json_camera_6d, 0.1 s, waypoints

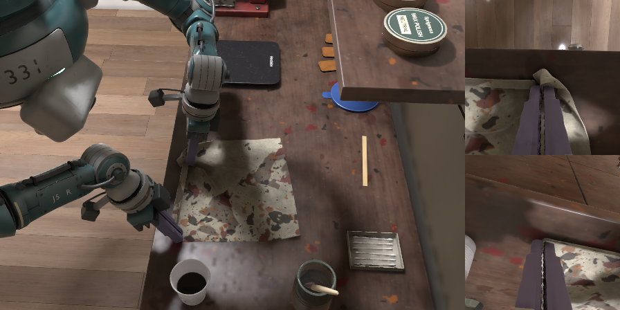R -104 145 887, 38 56 73, -12 -76 64, 2. L -88 5 1006, -18 65 74, -6 -76 65, 3. Camera 790, -1 -65 -76
{"right": {"position": [-0.104, 0.145, 0.887], "rotation": [-0.917, 0.330, 0.223, -0.117, -0.759, 0.641], "gripper": 0.002}, "left": {"position": [-0.088, 0.005, 1.006], "rotation": [-0.982, -0.077, -0.174, -0.056, -0.759, 0.649], "gripper": 0.003}}

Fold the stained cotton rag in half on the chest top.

{"right": {"position": [-0.102, 0.147, 0.885], "rotation": [-0.914, 0.334, 0.232, -0.112, -0.755, 0.646], "gripper": 0.028}, "left": {"position": [-0.087, 0.003, 1.007], "rotation": [-0.982, -0.076, -0.173, -0.054, -0.764, 0.643], "gripper": 0.042}}
